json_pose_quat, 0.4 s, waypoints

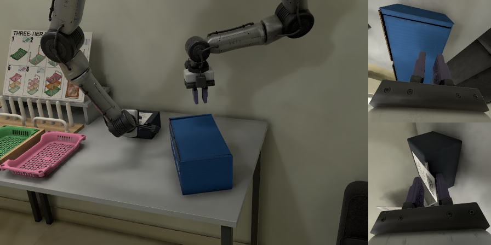R -273 -185 82, -86 30 -42, 40 -14 -91, 26. L -139 38 206, 0 2 -100, 3 100 2, 19. Base. Camera 1073 -208 712, -89 14 -43, 17 98 -5
{"right": {"position": [-0.273, -0.185, 0.082], "rotation": [0.441, -0.687, -0.487, 0.311], "gripper": 0.026}, "left": {"position": [-0.139, 0.038, 0.206], "rotation": [0.001, 0.017, 1.000, 0.011], "gripper": 0.019}, "base": [0.000, 0.000, 0.000]}

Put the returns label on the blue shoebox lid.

{"right": {"position": [-0.272, -0.185, 0.082], "rotation": [0.441, -0.689, -0.485, 0.310], "gripper": 0.001}, "left": {"rotation": [0.001, 0.017, 1.000, 0.013]}}
